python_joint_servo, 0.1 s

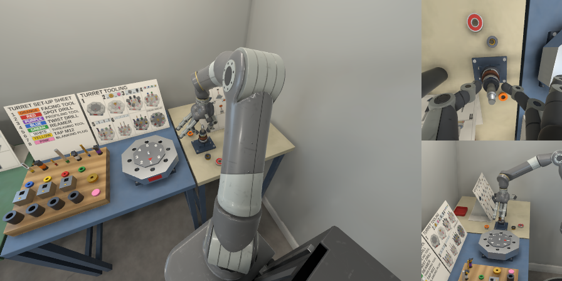R joints 50 28 29 97 -32 68 -106, 554 -255 976, 2 3 -100, 34 94 4, 41, tips 0 -33 176, 30 123 159, 0 31 178, -30 125 157. Torso joints 715. Base. Head -37 46. Camera 4 108 1585, 55 -42 -72, -61 -80 0
arm.servo_j([0.881, 0.492, 0.501, 1.696, -0.552, 1.191, -1.858])
arm.gripper.move(0.041)
arm.move_thumb(0.000, -0.033, 0.176)
arm.move_index(0.030, 0.123, 0.159)
arm.move_middle(0.000, 0.031, 0.178)
arm.move_ring(-0.030, 0.125, 0.157)
torso.move(0.715)
base.move(0.000, 0.000, 0.000)
head.move(-0.650, 0.811)

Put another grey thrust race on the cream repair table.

arm.servo_j([0.881, 0.492, 0.500, 1.696, -0.552, 1.191, -1.858])
arm.gripper.move(0.039)
arm.move_thumb(0.000, -0.031, 0.176)
arm.move_index(0.030, 0.125, 0.157)
arm.move_middle(0.000, 0.029, 0.178)
arm.move_ring(-0.030, 0.124, 0.157)
